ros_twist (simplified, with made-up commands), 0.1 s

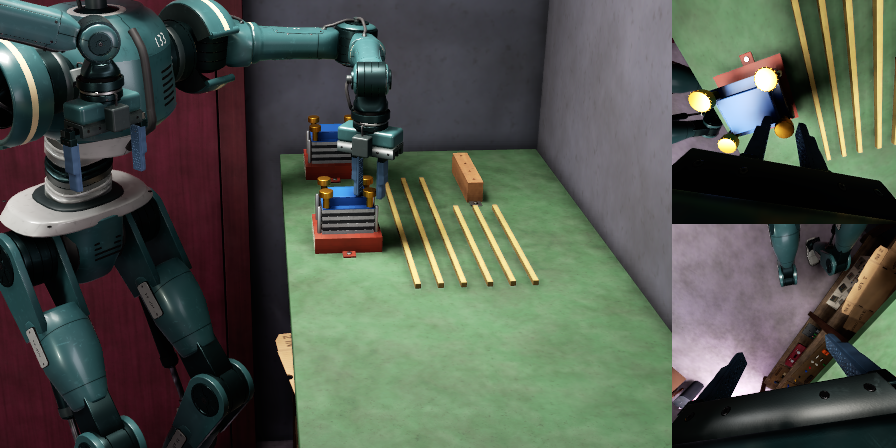R 291 -198 1051, 0 0 -100, 0 100 0, 110. L 417 287 914, 0 0 -100, 97 24 0, 34. Base. Camera 1562 -1133 1623, -60 70 -39, 76 65 0

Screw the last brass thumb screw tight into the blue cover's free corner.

right_twist: {linear: {x: 0.000, y: 0.000, z: 0.000}, angular: {x: 0.00, y: 0.00, z: 0.00}}
right_gripper: {position: 0.110}
left_twist: {linear: {x: 0.000, y: 0.000, z: 0.000}, angular: {x: 0.00, y: 0.00, z: 0.29}}
left_gripper: {position: 0.011}
cmd_vel: {linear: {x: 0.000, y: 0.000}, angular: {z: 0.00}}
